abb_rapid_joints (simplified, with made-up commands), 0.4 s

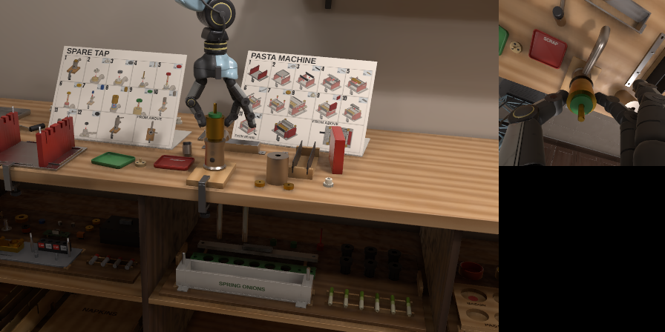R joints 13 44 -33 89 27 54 12, 668 -422 156, 0 -1 -100, 39 -92 1, 43, tips 0 -35 176, 30 98 175, 0 32 178, -30 94 176. Torso joints 557. Camera -794 -851 600, 91 21 -35, 23 -97 3
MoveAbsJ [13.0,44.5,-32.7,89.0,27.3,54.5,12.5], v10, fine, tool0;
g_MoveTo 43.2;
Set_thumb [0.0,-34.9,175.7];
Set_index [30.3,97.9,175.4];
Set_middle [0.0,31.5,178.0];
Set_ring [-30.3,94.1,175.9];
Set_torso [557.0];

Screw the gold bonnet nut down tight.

MoveAbsJ [7.0,47.7,-42.8,89.2,35.9,57.4,49.8], v150, fine, tool0;
g_MoveTo 28.6;
Set_thumb [0.0,-20.2,171.8];
Set_index [30.3,97.5,175.6];
Set_middle [0.0,10.7,171.7];
Set_ring [-30.3,94.1,175.8];
